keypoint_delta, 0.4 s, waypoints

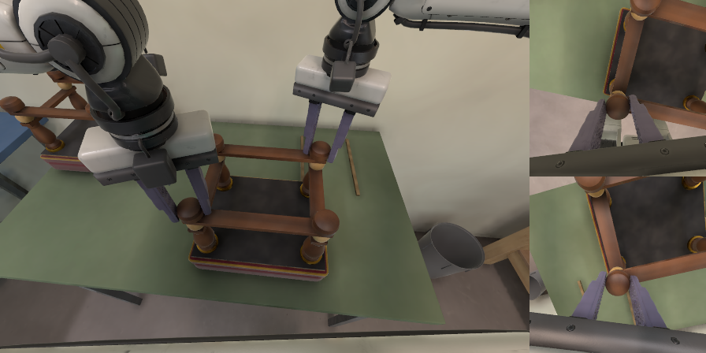R 112 317 313, 0 100 0, -89 0 46, 41. L -123 316 179, 0 100 -1, 96 0 27, 41. Base. Camera 539, 0 79 61, 100 0 0

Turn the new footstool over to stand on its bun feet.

R507479488464500514538500484 L487478531491500490507501513 B500500500
